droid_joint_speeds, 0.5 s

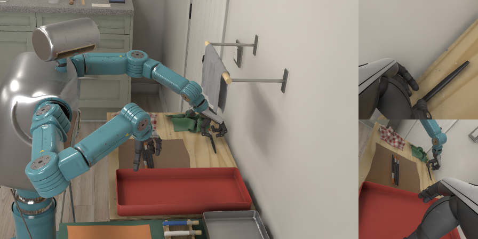R joints 132 92 -93 124 116 -76 -20, 401 -326 172, 0 0 -100, 57 82 -1, 96, tips 15 -12 123, 21 106 124, 4 106 125. L joints 104 15 -100 63 64 -57 56, 716 85 14, 0 0 -100, -100 6 0, 11, tips 17 -28 106, 18 -65 108, 6 -43 74. Torso joints 181. Base. Camera 262 -1662 1019, 15 87 -46, 99 -14 8

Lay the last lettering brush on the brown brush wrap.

[0.00, 0.00, 0.00, 0.00, 0.00, 0.00, 0.00, 0.00, 0.000, 0.000, 0.000, 0.000, 0.000, 0.000, 0.000, 0.000, 0.000, -0.02, -0.01, -0.05, -0.02, -0.01, 0.05, 0.03, 0.89, 0.000, 0.000, 0.000, 0.000, 0.000, 0.000, 0.000, 0.000, 0.000, 0.000, 0.000, 0.000, 0.000]
